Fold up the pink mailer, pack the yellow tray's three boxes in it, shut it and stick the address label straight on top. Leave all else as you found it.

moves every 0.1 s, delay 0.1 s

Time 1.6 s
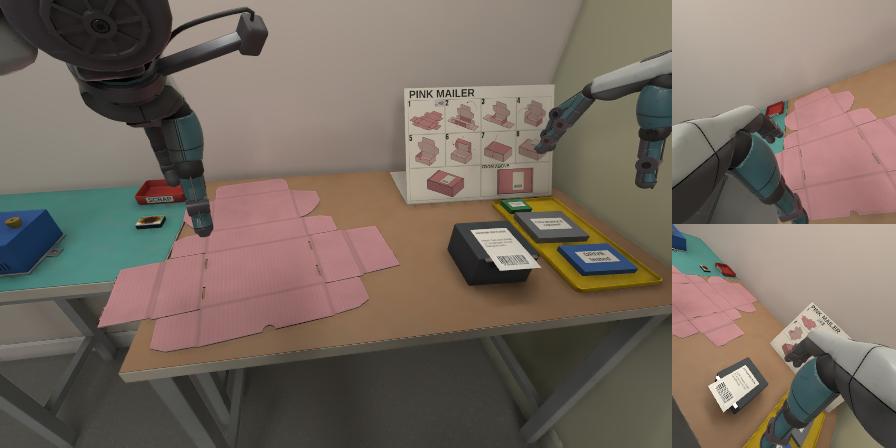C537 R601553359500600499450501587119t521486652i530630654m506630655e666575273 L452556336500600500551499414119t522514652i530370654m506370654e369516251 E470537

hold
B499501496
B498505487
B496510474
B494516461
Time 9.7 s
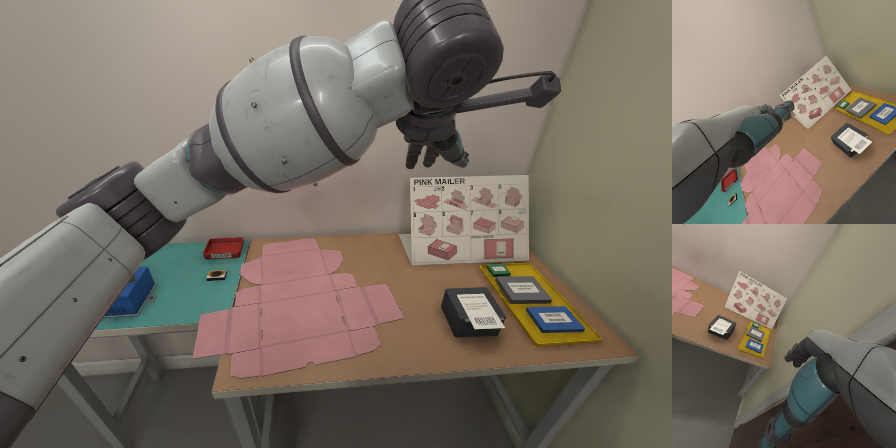C532 R664560282499600500516500599119t521486652i530630654m506630655e661591185 L535562359500600499484499401037t580377594i538325622m506315630e428557342 E509532

Lt489514517i503520517m500603519
Lt480521520i502531521m501628468
Lt472521513i502524515m501589431
Lt478514508
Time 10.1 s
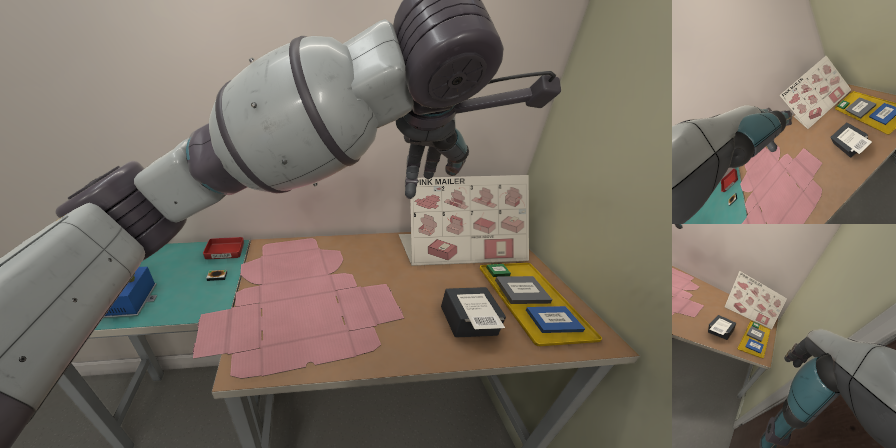C532 R664560282499600500516500599119t521486652i530630654m506630655e661591185 L535562359500600499484499401000t565390612i540348641m507421643e428557342 E509532

Lt490504500i500507503
Lt498503500m500500492
Lt500503500m500499493
R491508504t500503501i500497501m500496500e499499491 L489508505501501500500t500503501e480494497
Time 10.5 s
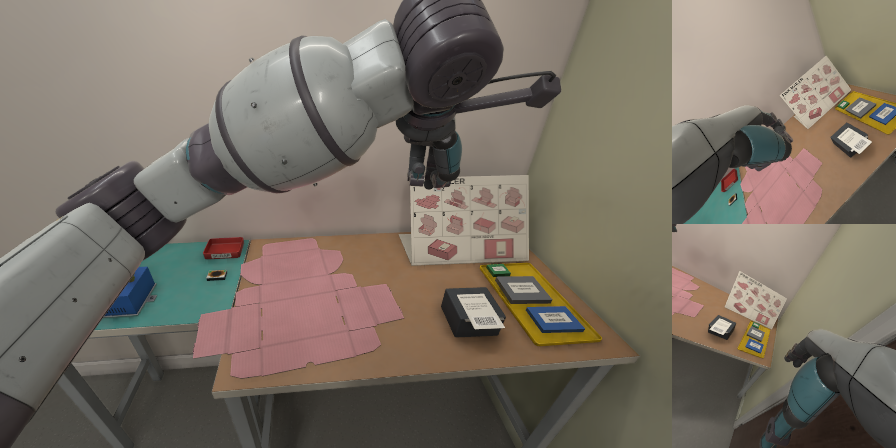C532 R664560282499600500516500599119t521486652i530630654m506630655e661591185 L535562359500600499484499401000t545401616i540364649m507451585e428557342 E509532

R476521510501498500500t500507501i500493501m500493500e495504485 L472519513501502500500e451484491
R464528513502497499500t500510501i500490501m500490500e492512488 L458526518500503499500e438490485
R461529514503497499500t500510500i500490500m500490500 L453526520501504498500e441506481
R462530515503497500500t500510500i500491500m500489500 L455529521501504499500e448518480
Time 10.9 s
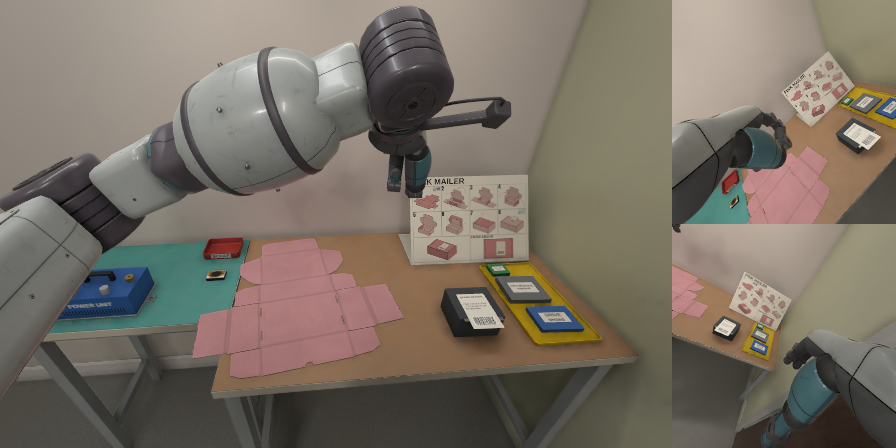C532 R656567286500600501514499599108t521494653i530621655m506623654e659593181 L525569364500600500481500402000t545404617i540364650m507450580e411553338 E509532

R464531517502497501500t500510500i500491500m500489500 L458529521501504499500e450519477
R465532517502497501500t500510500i500490500m500489500 L459528520501503499500
R463531517503496500500t500511500i500490500m500490500 L458527519501503499500e458523474
R461530518503496500500t500511500i500490500m500490500e495512502 L457528519501504499500e461523473
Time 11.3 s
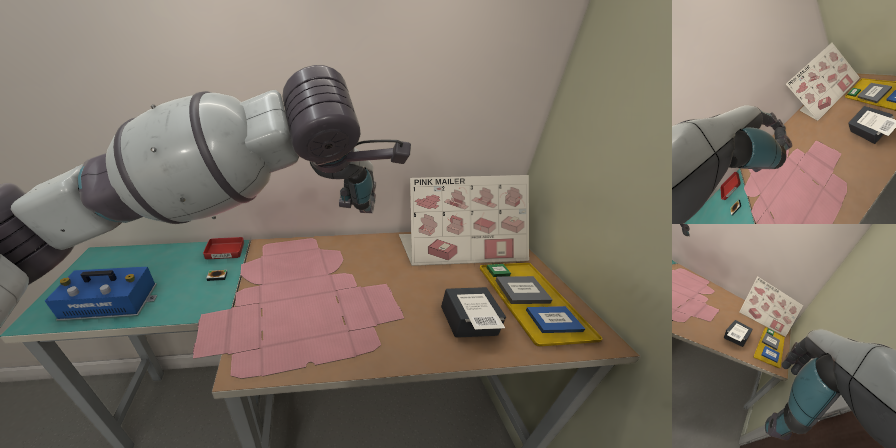C533 R639581293500600504510496599082t521507653i530609655m506609654e656599179 L506581372501600502475502403000t545404617i540364650m507450580e389561328 E509532

R461529520503496500500t500504500i500498500m500499500e495513507 L457528520501504499500
R462528522503497500500t501516499i500491499m500494499e498508508 L458528520501504499500
R463529524503497500500t499500500i500498500m500497500 L459528520501504499500
R464528525503496500500t499500500i500498500m500499500 L459528520501504500500
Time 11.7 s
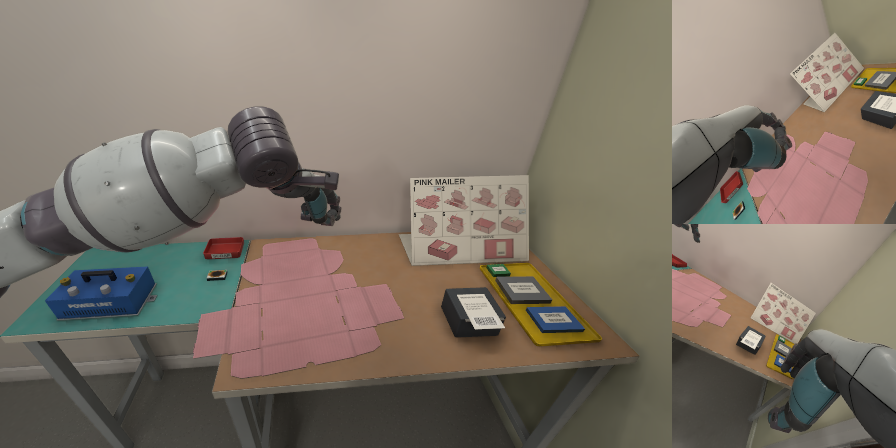C532 R623594302501600508505492600062t522518653i530600655m506601654e655603181 L487593381502600503469504405000t545404617i540364650m507450580e373568316 E509532

R464526526503496501500t500496500m500500501 L459527520502504499500
R464524529503496501500t500499500 L460527519502505499500
R466522531503496500500m500499500e509492528 L460527519501504499500
R469519531503497500500e504500533 L464525517501504499500
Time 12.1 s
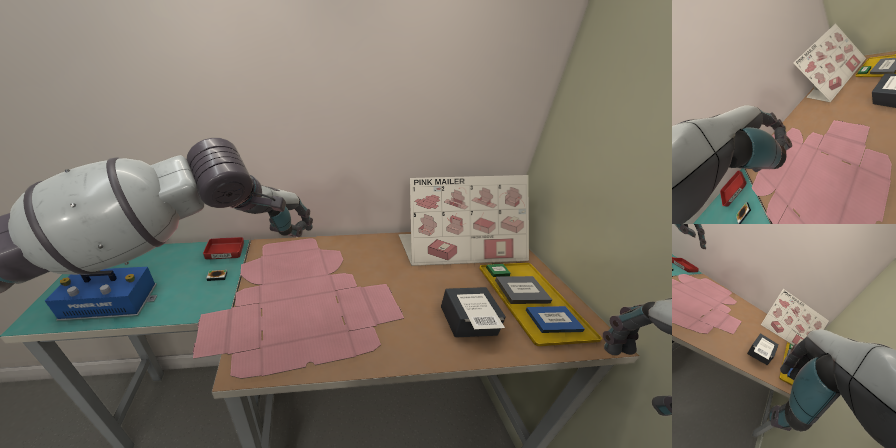C532 R606605314500599512499488599060t521518653i530598655m506599655e659598189 L469605389503600505463506407000t545404617i540364650m507450580e360572304 E509532

R473516530502497501500e499510536 L469522515501504499500
R476514530502497501500e492521538 L473519513501503499500
R474515533501497501500 L473520513501503500500
R471513537501497500500 L473519514502503500500e490498488
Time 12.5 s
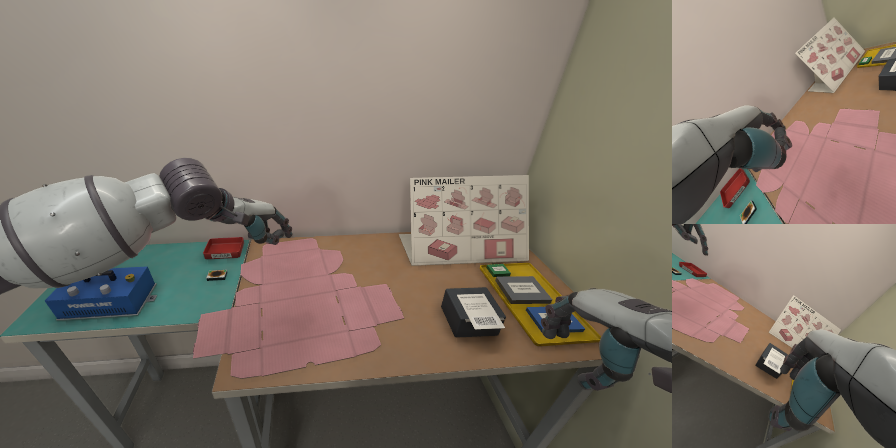C532 R594613327500599514494486599060t521518653i530598655m506598655e659601205 L455615396504600505458507410000t545404617i540364650m507450580e354572296 E509532

R469513540501497500500 L472520514502503499500
R468513542502497500500 L473520513501504499500
R468512542502497500500 L476519512501504499500
R469511541501497500500 L477517511501503499500
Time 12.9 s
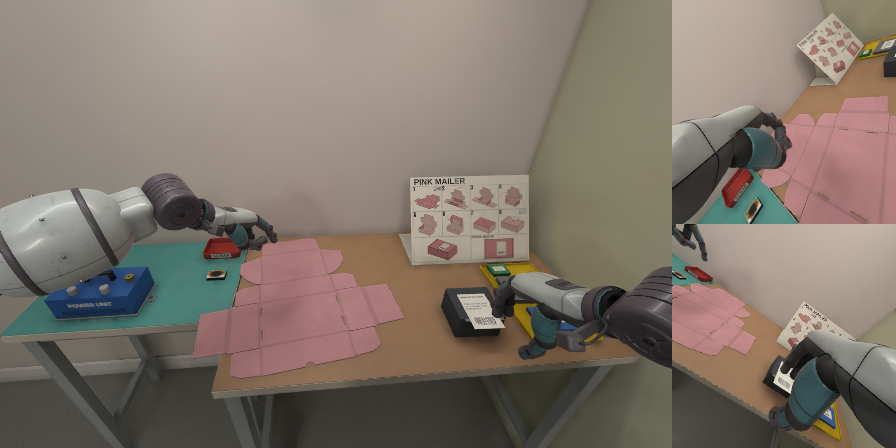C533 R580618344499599515490485598060t521518653i530598655m506598655e648615227 L443624402505600507453509412000t545404617i540364650m507450580e350572291 E509532

R470510542501498501500 L478516510501503499500
R470510542501498501500 L479516510501503500500
R469510542502497500500 L481516510501503500500
R470510543502497500500 L482515510501503499500
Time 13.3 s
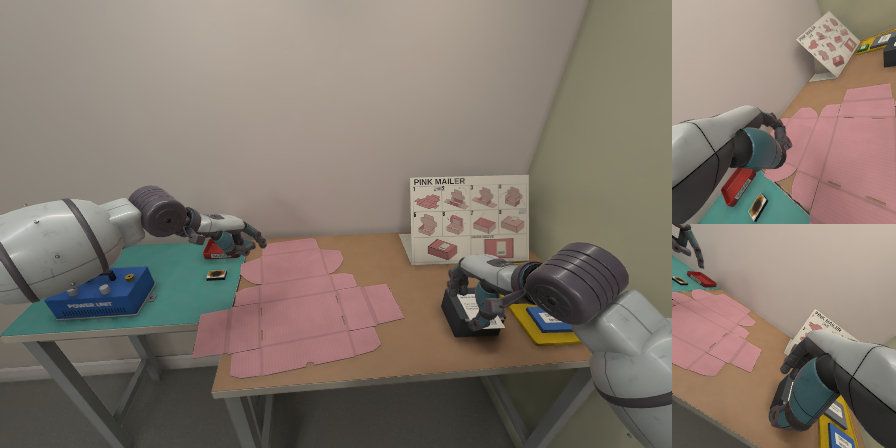C532 R566623363497599515486485598060t521518653i530598655m506598655e635624247 L434631406507599508449510415000t545404617i540364650m507450580e349573289 E509532

R470510543501498500500 L483515509501503499500
R470509543501498500500 L483515508501504500500
R471509544502498500500 L484514508501504500500
R472509544502498501500 L485514508501503499500e501501500
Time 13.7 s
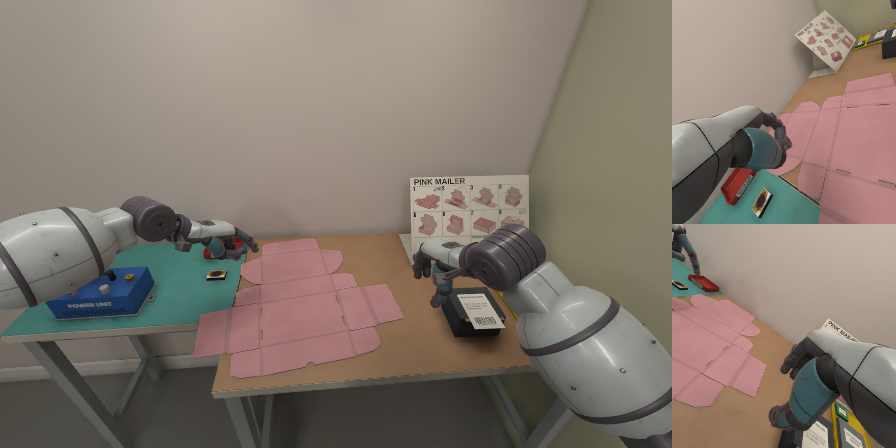C532 R552627381497599516481484597060t521518653i530598655m506598655e621627264 L426638410508599509444512418000t545404617i540364650m507450580e349575288 E509532

R472509544502497501500 L487513507501503499500
R471509543 L487512507502503500500
R472510543501498500500 L487515507501503500500
R472509544502497500500 L487513507501503499500
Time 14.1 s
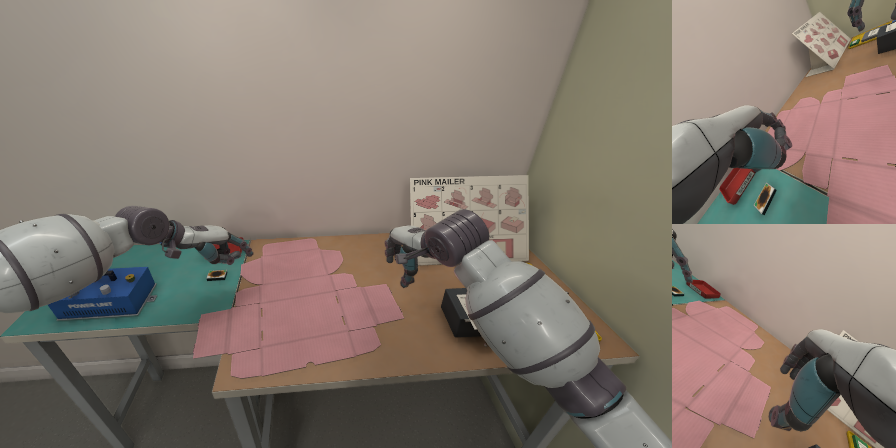C532 R539631401496598517478483596060t521518653i530598655m506598655e607626279 L420644414509599510440514421000t545404617i540364650m507450580e350577289 E509532

R472509545502497501500 L489513506501504499500
R472511544502497501500 L491513505501504500500
R473510544502497501500e469485528 L492512506501504500500
R473511544e473478529 L492513505501504500500
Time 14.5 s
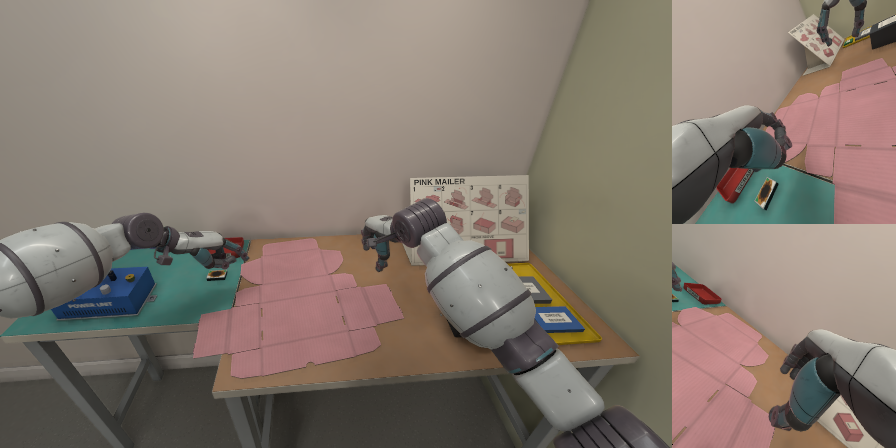C533 R523636422495598518472481594060t521518653i530598655m506598655e588620295 L415650417511599511435515425000t545404617i540364650m507450580e352581290 E509532

R474511543502498500500 L493514505501504499500
R475512541502496500500 L494513505502504499500
R477513538502496501500 L496512503
R480513534502497501500 L498511501501502500500
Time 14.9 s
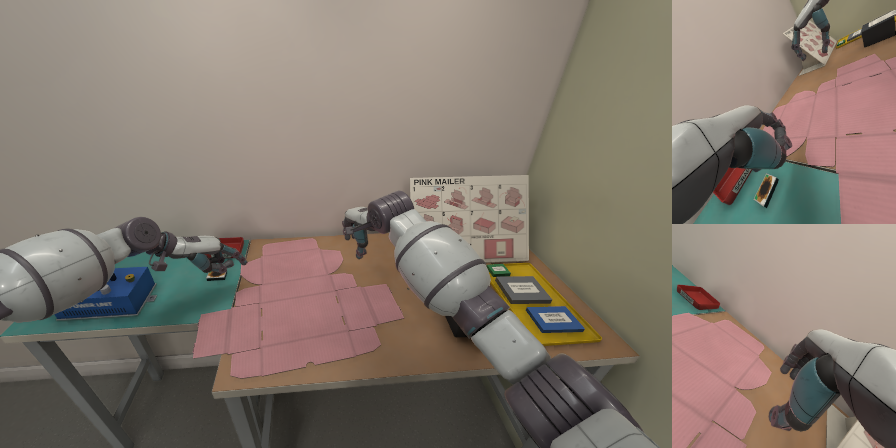C533 R512639439494598518468481593060t521518653i530598655m506598655e577612305 L412655419512599512431517429000t545404617i540364650m507450580e354585291 E509532

R483513529502497501500 L500510501
R486514525502497501500 L501510500
R490515519501497501500 L501510499
R493516513501498501500e484487508 L500509500
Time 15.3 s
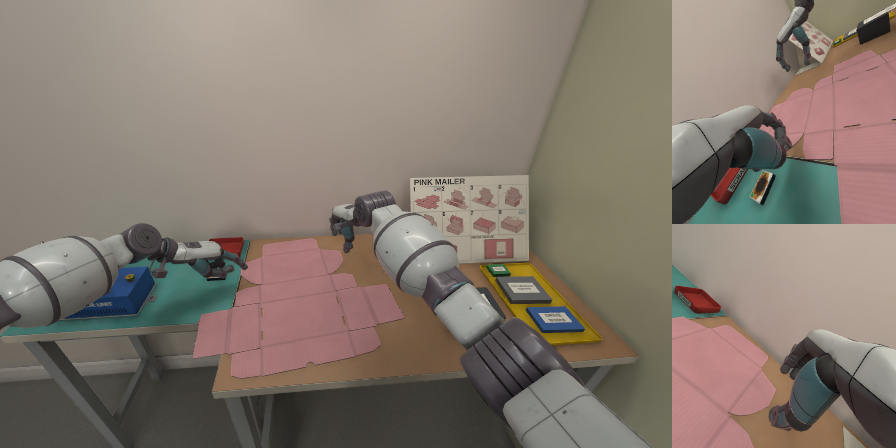C532 R503645452492598519463479590060t521518653i530598655m506598655e562603313 L412660420513598513430518431000t545404617i540364650m507450580e355587292 E509532

R497517507502498501500e494491505 L499508500
R500516503e500495503 L500507500
R501517501e501496502 L501507500
R501519500500500500500e499497502 L501508499
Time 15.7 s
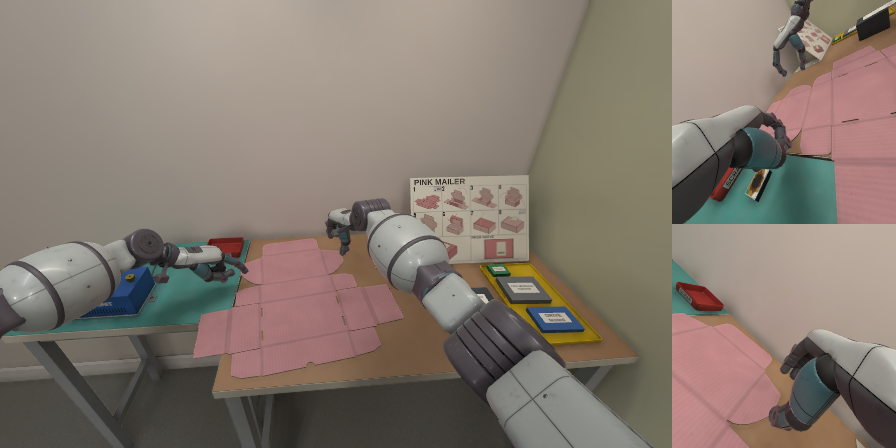C533 R501652456491597521460477589060t521518653i530598655m506598655e558598315 L411664420513598513430518431000t545404617i540364650m507450580e356589292 E509532

R500518500e498496502 L500506500
R499517500e497496502 L499505500
R500511500e498498501 L500503500
hold
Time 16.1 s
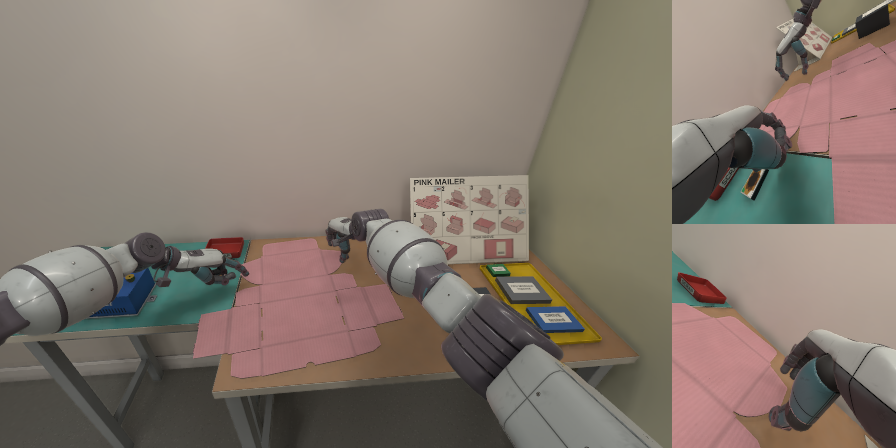C533 R501659456491597521460477589060t521518653i530598655m506598655e557596316 L412667420512598513430518431000t545404617i540364650m507450580e357590292 E509532

R501500500
hold
hold
hold
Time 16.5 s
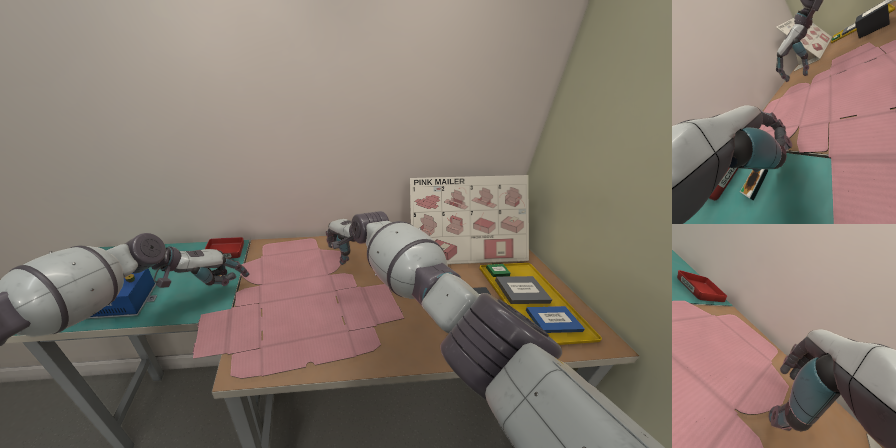C532 R501661456491597521460477589060t521518653i530598655m506598655e556596316 L412667420512598513430518431000t545404617i540364650m507450580e357591292 E509532

R499502500 L499503499
R499505500 L498506497
R499508500e498497502 L498508497
R499509500e498496502 L499508499
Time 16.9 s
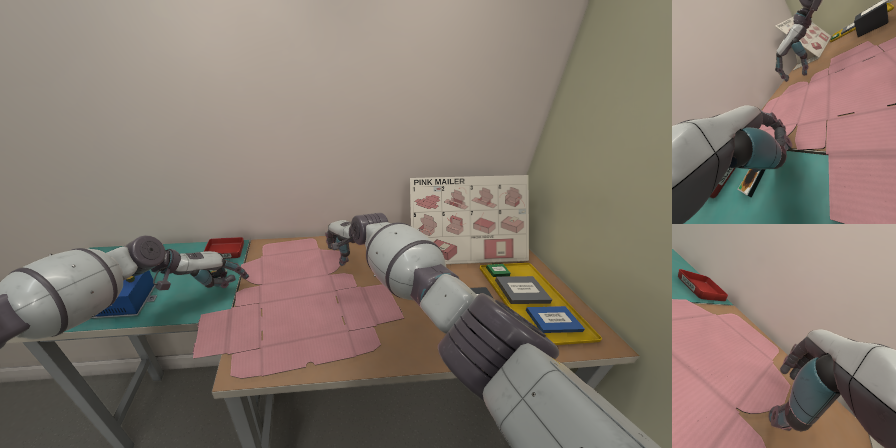C532 R501662456491597521460477589060t521518653i530598655m506598655e555596316 L411669419512598513430518431000t545404617i540364650m507450580e357591292 E509532

R500509500e496498501 L500510500
R500510500e494499501 L500510500
L500507500
R500502500
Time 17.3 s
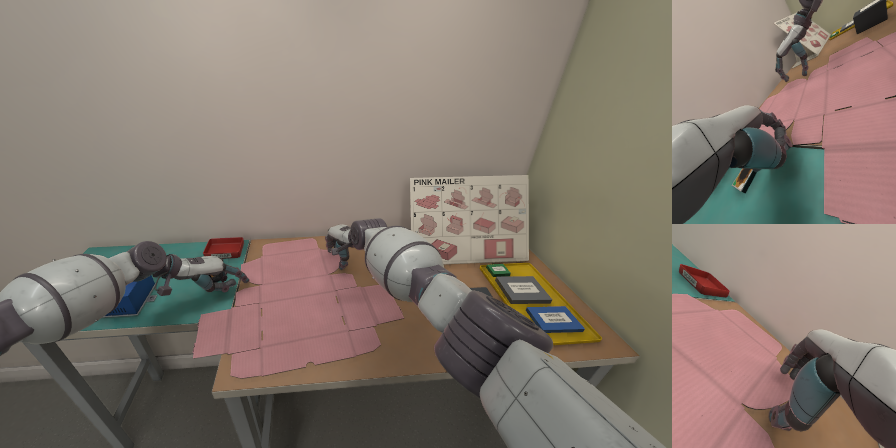C533 R501666456491597521460477589060t521518653i530598655m506598655e554595317 L411673418513598513430518431000t545404617i540364650m507450580e358593291 E509532

hold
hold
hold
R500502500 L500502500
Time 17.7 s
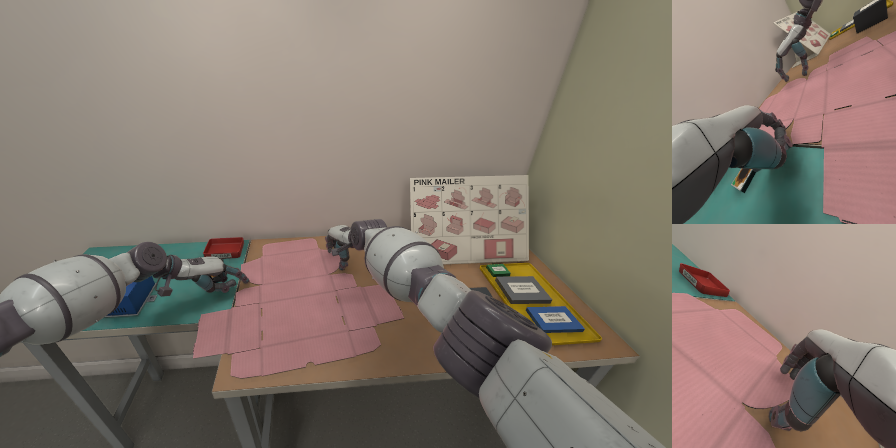C532 R501666456491597521460477589060t521518653i530598655m506598655e553595317 L411673419512598513430518431000t545404617i540364650m507450580e358593292 E509532

R500503500 L500503500
R500503500 L500504500
R500503500 L500503500
L500503500
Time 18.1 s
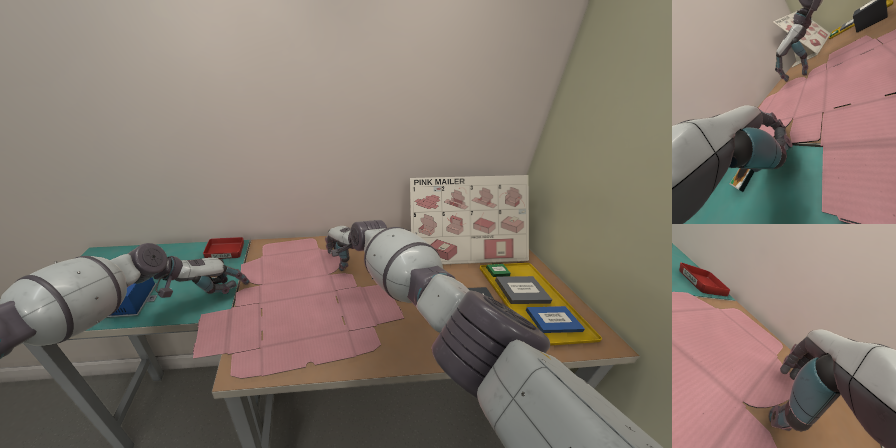C532 R501667456491597521460477589060t521518653i530598655m506598655e553595317 L411674419512598513430518431000t545404617i540364650m507450580e358594292 E509532

L500504500
R500504501 L500504501
Rt501499500 L500504501
L500503501
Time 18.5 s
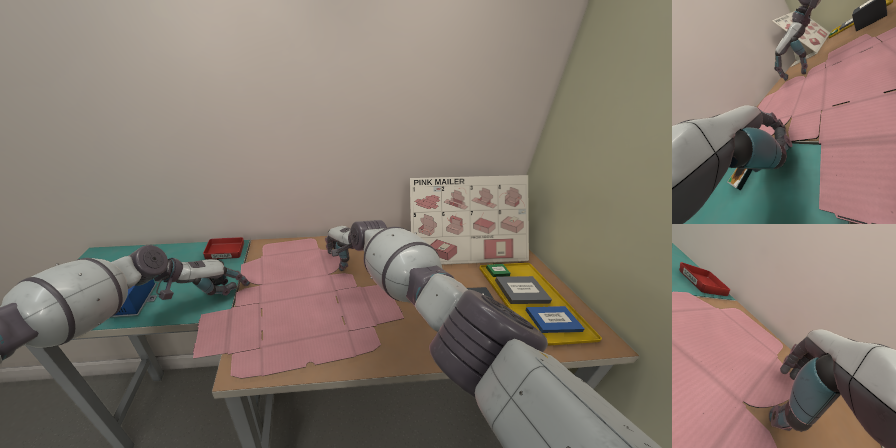C532 R500667456491598520460478589060t521518653i530598655m506598655e552595317 L411675419512598513430518431000t545404617i540364650m507450580e359595292 E509532

L501504500
L501504500
L501504500
Rt501499501 L500504501
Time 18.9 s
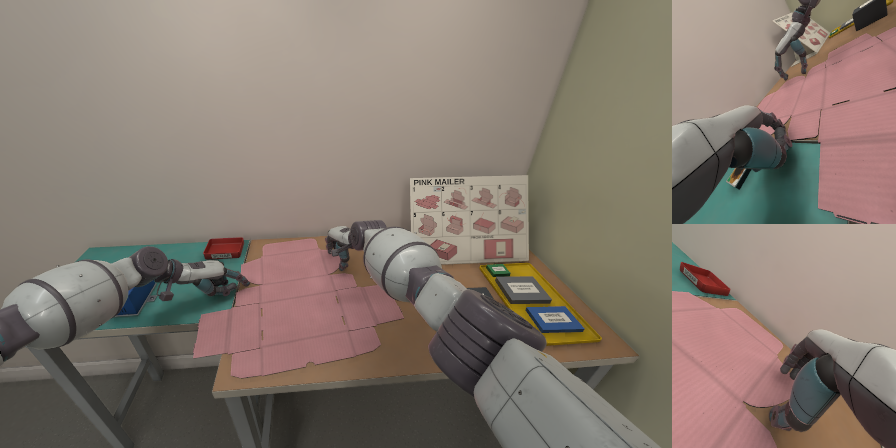C532 R501667456491598520460478589060t521518653i530598655m506598655e552595318 L411676419513598513430518431000t545404617i540364649m507450580e359595292 E509532

hold
Rt501498501
hold
R500504500t501498500 L501504500
R501504498 L501503498
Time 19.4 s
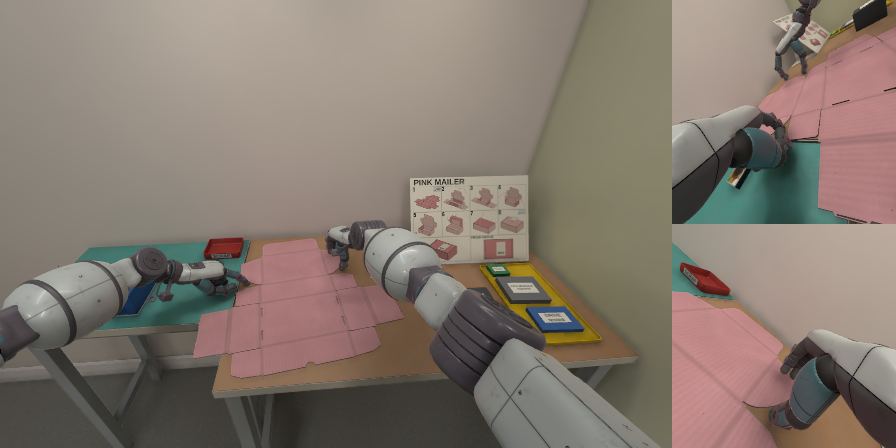C532 R500667456491598520459478589060t521518654i530598655m506598655e552595318 L411676419513598514430519431000t545404617i540363649m507450580e359596292 E509532

R502503495 L502503495
R502503492t501496500 L502503493498501501500
R503503489 L502503491497502500500
R504503485t501494500 L503503490496504500500i503504502
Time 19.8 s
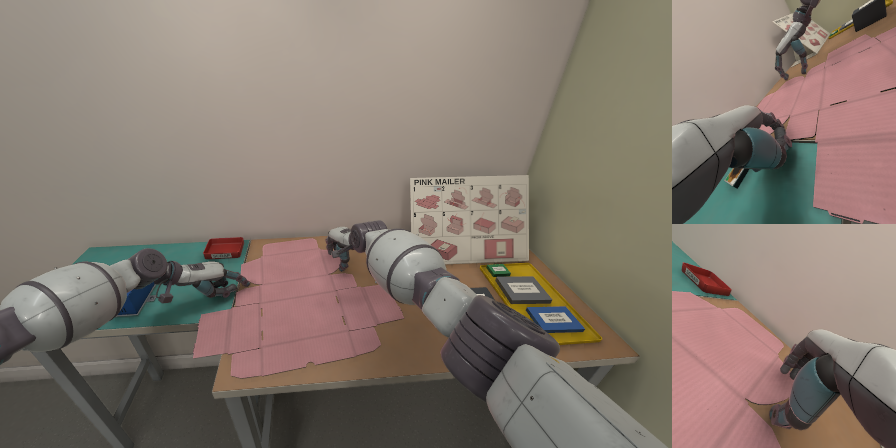C532 R501667454491597521460478589058t521520653i530598655m506598655e557597316 L411676417513598513431519431000t545404617i538361648m507450580e358595290 E509532

R505503481 L503502488494506499500i504505502
R506503477t501493500 L504502486493507499500i504507503
R507503474t501493500 L504503484493508498500i504508503
R508503471t501492501 L504503482492509498500i505508503
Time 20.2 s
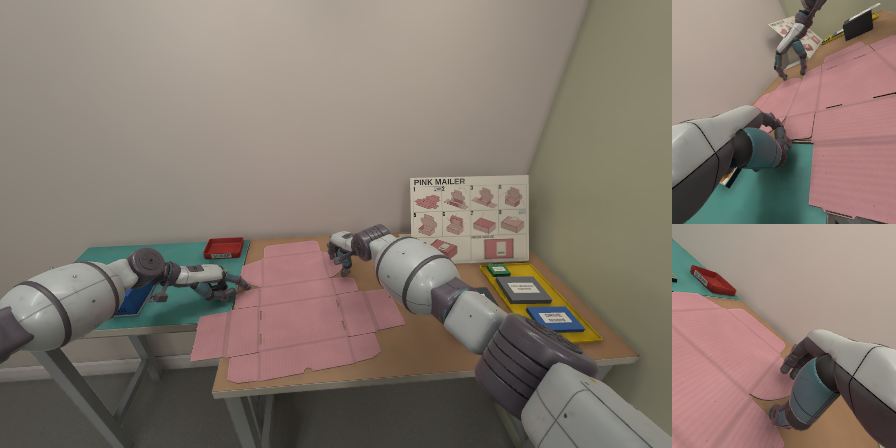C533 R503667447492597521460477589058t521520653i530598655m506598655e570603312 L412676412517598506427516433000t545404617i537359648m507450580e358595290 E509532

R508503469499499501500 L505503481491510498500i505509503
R509503468t501492501 L506504480490511498500i506509503
R509504467 L506504480490511498500i505510503
R509504466 L506504479490512497500i505511504
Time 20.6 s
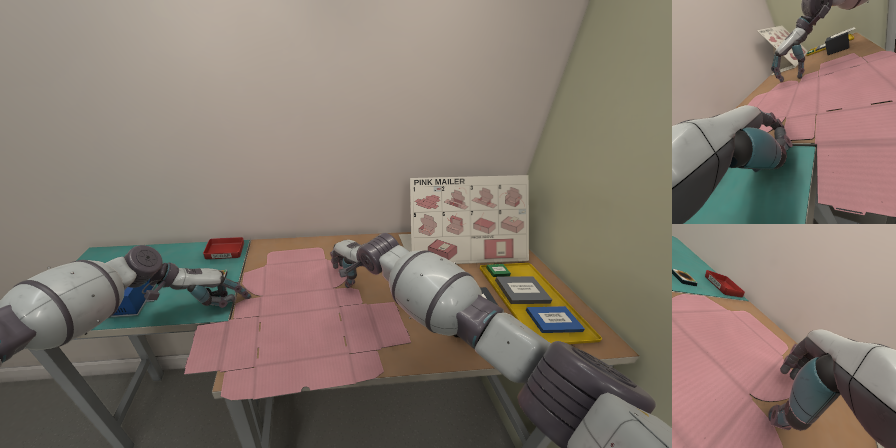C532 R506667434491597521459477588059t522519653i530598655m506598655e585609304 L414676405522597493421513440000t545404617i539360648m507450580e359596291 E509532

R508504466t500492500 L505504479490512498500
R508503468 L506504480491511498500i505510503
R508503470 L506504480491511498500i504510503
R507503472 L506504482491510499500
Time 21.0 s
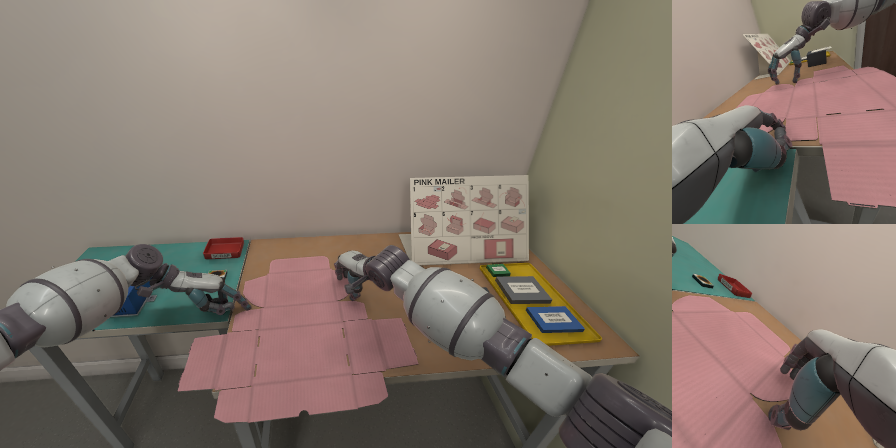C532 R510667419491597521460477589060t522518653i530598655m506598655e599616293 L417676396526594477414512450000t545404617i541364650m507450580e363598294 E509532

R507503475 L505504484492509499500
R506503479 L505504486494508499500
R504503483t499493500 L504504489495507500500i501506502
R503503489 L502503493i500505502
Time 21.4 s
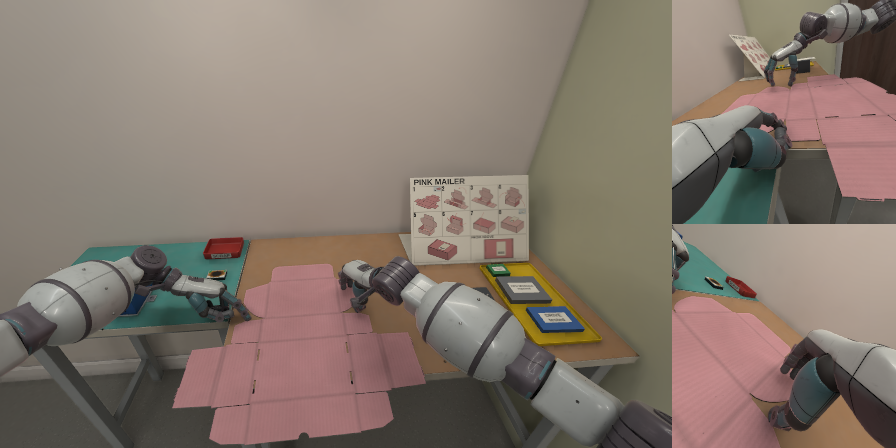C532 R512667410491597521460477589061t522517653i530598655m506598655e604618288 L418676390527590467410511457000t545404617i543366650m507450580e365599296 E509532

Rt499494500
Li500504501
Li500504501
Rt499498500i500498500m500498500 L500502498i499503501
R501500499t500504500i500495500m500495500 L500498499
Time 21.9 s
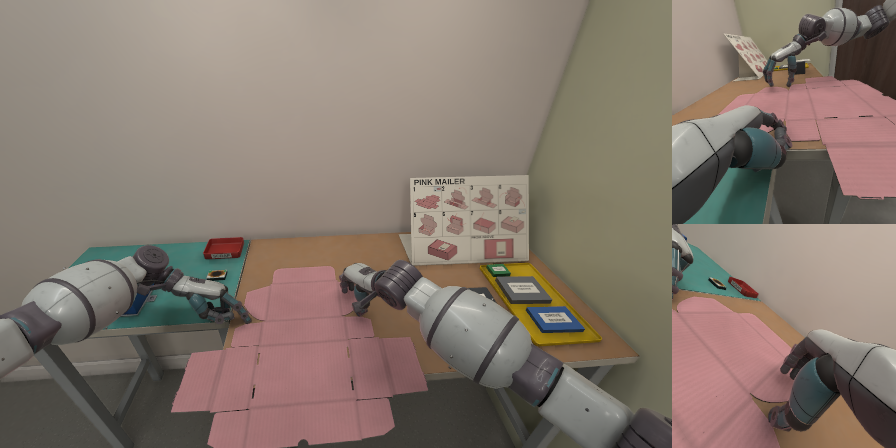C532 R513667408491597520460477589061t522517653i530598655m506598655e605619287 L419676389526589464409510459000t545404617i542366650m507450580e366600297 E509532

R501496499t500508500i500495500m500495500 L500493499i499503501
R501492499501500500500t500510500i500495500m500495500 L499491500498502501500i500502500
R501490496502500500500t500504500i500495500m500495500 L499492501497502501500i500498499
R498490486505501502500t500503500i500496500m500496500 L500496499494504500500i500496499
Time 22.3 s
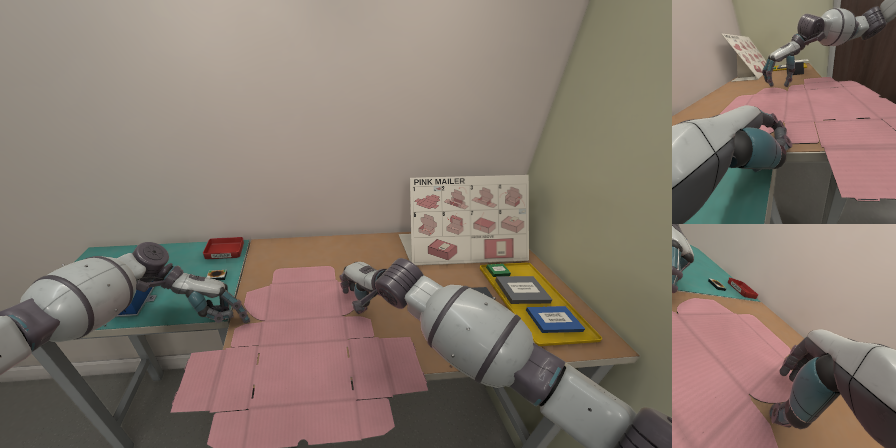C532 R513664407491597521459477588047t522525653i530592655m506592655e607619286 L419673389525589462408509461000t545404617i540369651m507450580e366598298 E509532

R493489475507502503500t500502500m500499500 L501498497491507500500i500496499
R488488463508502503500t501510498i500493499m500497499e511520472 L502499495490508500500
R485487455508502503500t500501500i500499500m500499500 L501499493490507500500
R482489450507501503500i500501500 L500500490490507500500
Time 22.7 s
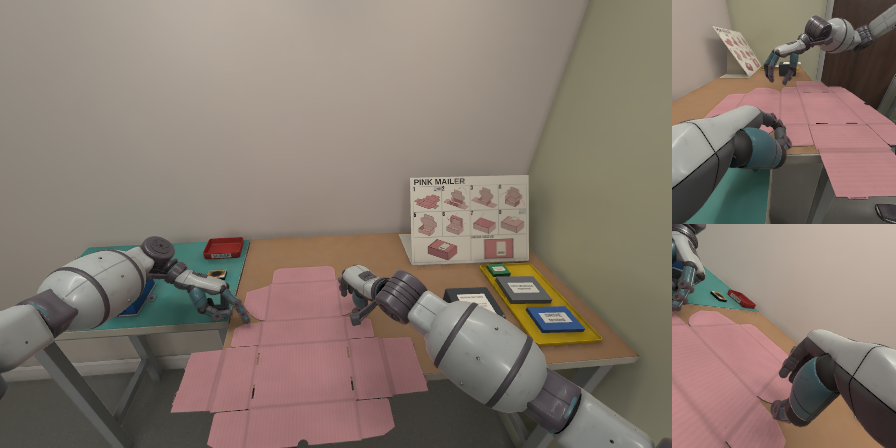C533 R510659398488595530462467587039t522529653i530587655m506589654e610624278 L419672387522584451405506468000t545404617i541364650m507450580e372598304 E509532

R480491448507501502500 L501500491490507500500
R479493449508502502500e498527464 L501501493490507501500
R477497449508502503500e494528462 L502502496490507501500
R476499450509502504500e488531458 L502501499492505500500
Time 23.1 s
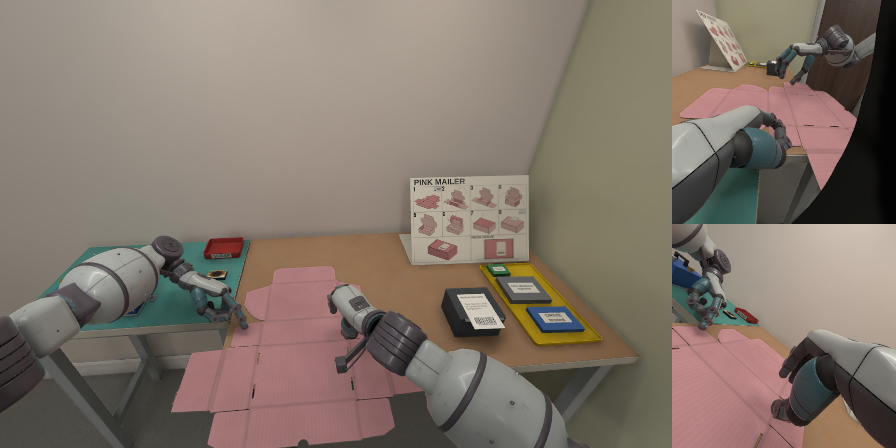C532 R502655377485590542466456583040t522528653i530588655m506588654e611636263 L419672383516576437403502477000t545404617i541364650m507450580e380599310 E509532

R474501450510502504500e483533455 L502501500495503500500
R472502450510502503500 L500503499
R471501451509502503500 L500504500
R470501452509502503500e474526452 L499505500
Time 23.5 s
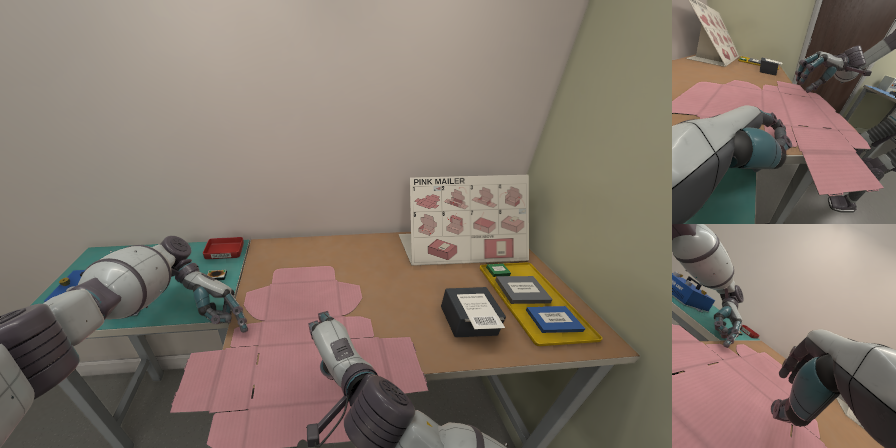C533 R491654355482582554472443577040t521528653i530588655m506588654e604649243 L419672382513571430402500482000t545404617i541364650m507450580e387599315 E509532

R470502452509502503500e473523451 L500505500
R470502452510502503500e470522447 L500504500
R470504453510502503500e469519444 L500503500
R471505457509502503500e471514448 L500501500
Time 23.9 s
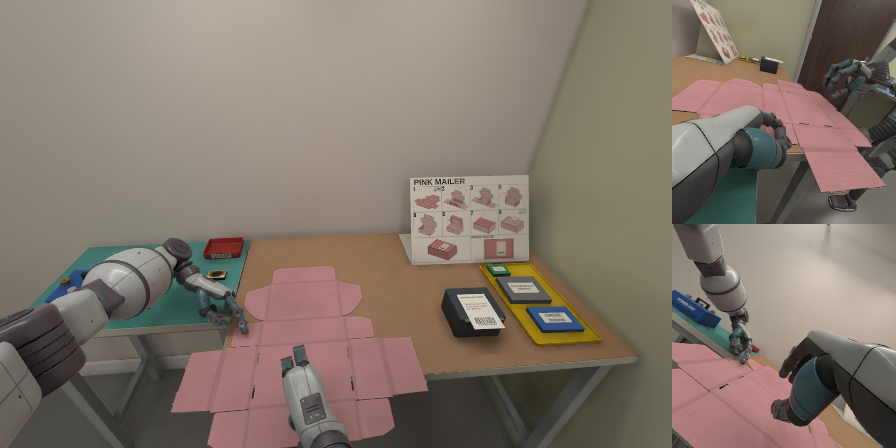C533 R479654335480573566477431569040t521528653i530588655m506588654e592660222 L419674382513571430402500482000t545404617i541364650m507450580e389600316 E509532

R473508460508501503500e475509453
R476516463507501503500e479506457
R478522467506501502500e482503462
R481525474505501501500e487501473
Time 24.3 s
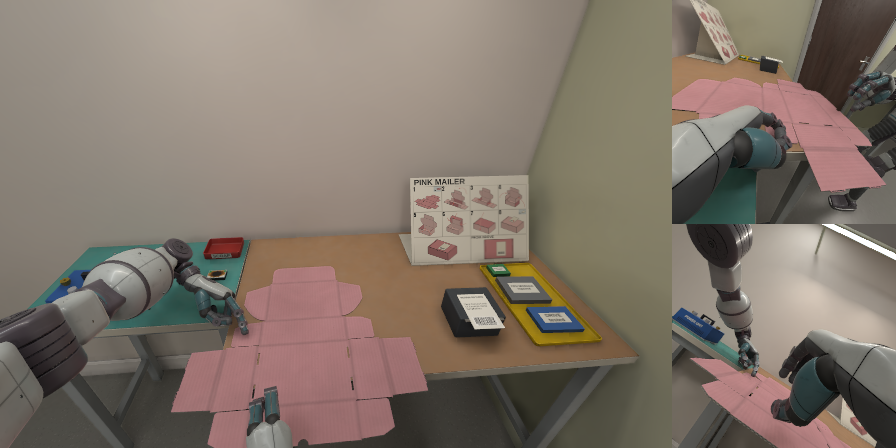C532 R468657318479563575482422560040t521528653i530588655m506588654e582664201 L419674382513571430402500482000t545404617i541364650m507450580e390600316 E509532

R486525482504500502500
R489525493503500501500
R492523502
R493517507
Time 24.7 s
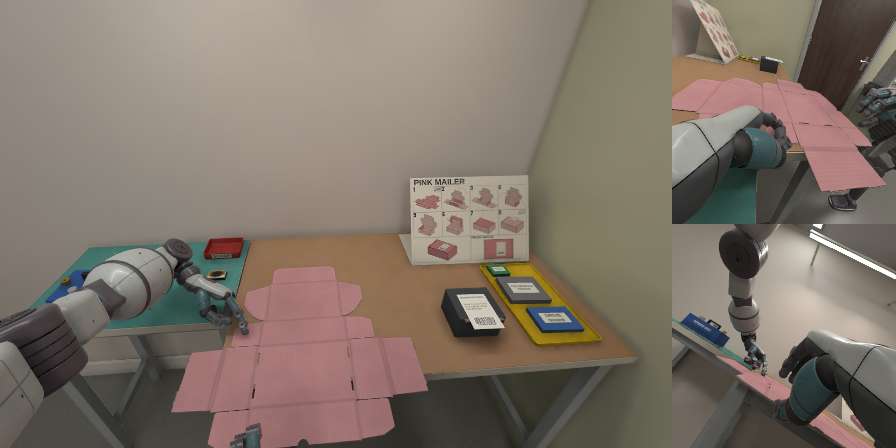C532 R461667310479557579485418555040t521528653i530588655m506588654e577665193 L419674382513571430402500482000t545404617i541364650m507450580e390600316 E509532

R494511509
R496505513
R497502516
R497500520
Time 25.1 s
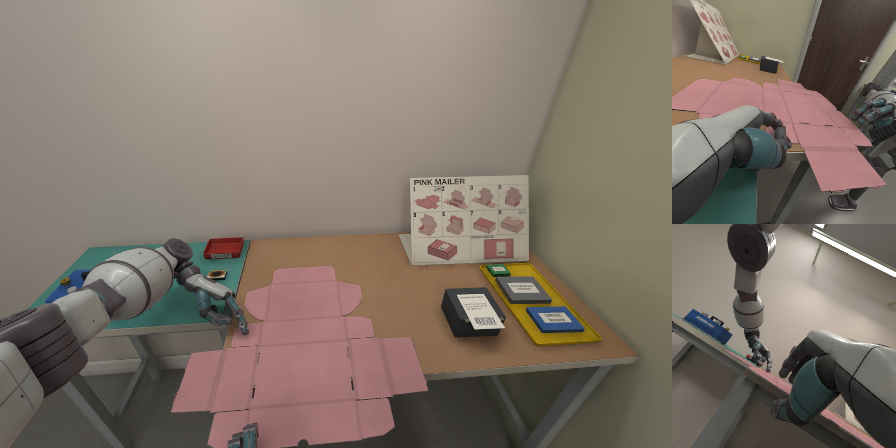C532 R459672314479557579484418555040t521528653i530588655m506588654e574666196 L419674382513571430402500482000t545404617i541364650m507450580e390600316 E509532

R498501521
R499500514
R500499505
hold
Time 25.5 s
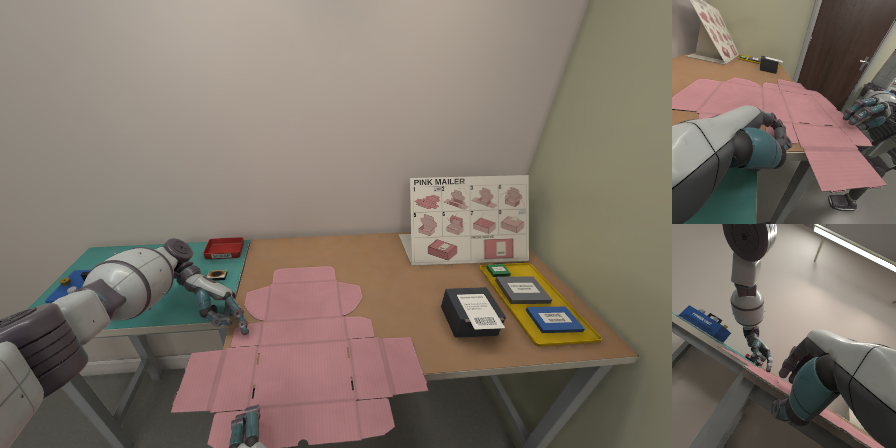C533 R458672322479557579484418555040t521528653i530588655m506588654e571667201 L419674382513571430402500482000t545404617i541364650m507450580e390600316 E509532

hold
hold
hold
L500503500
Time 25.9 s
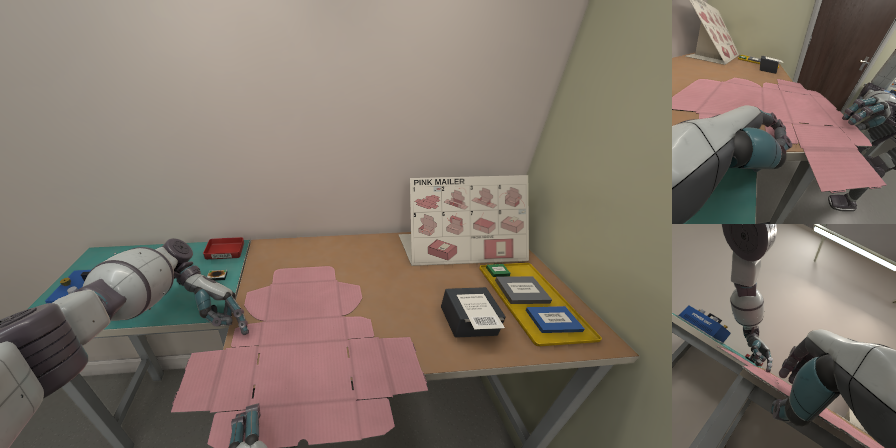C532 R458672322479557579484418555040t521528653i530588655m506588654e571667201 L419674382513571430402500482000t545404617i541364650m507450580e390600316 E509532

L500505500
L500506500
L500507500i499500500
L500507499i498500500
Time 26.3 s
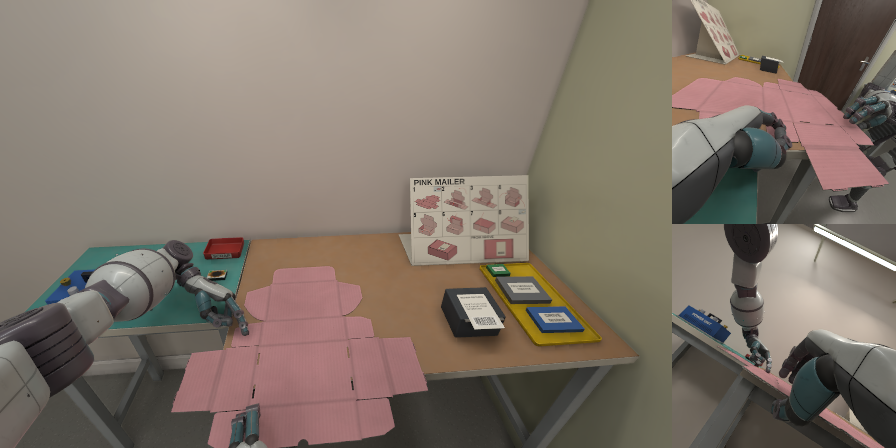C532 R458672322479557579484418555040t521528653i530588655m506588654e571667202 L419676383514571430402501482000t545404617i543364649m507450580e391601317 E509532

Li496500500
L500506499
Li495500500m501500501
hold
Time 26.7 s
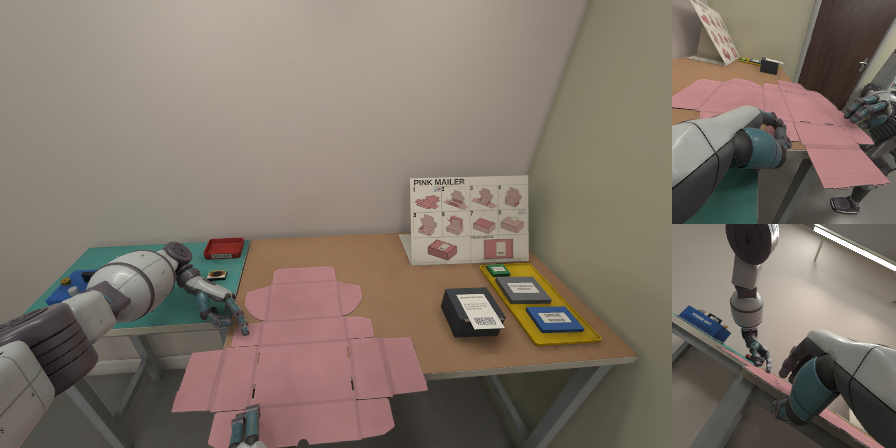C532 R458672322479557579484418555040t521528653i530588655m506588654e571667202 L419676383515571431402502481000t545404617i543363649m507450580e393601318 E509532

L501507499i494501501
Li494501501m500499501
hold
Li493501501
Li493502501
Rt500502500i500498500m500498500
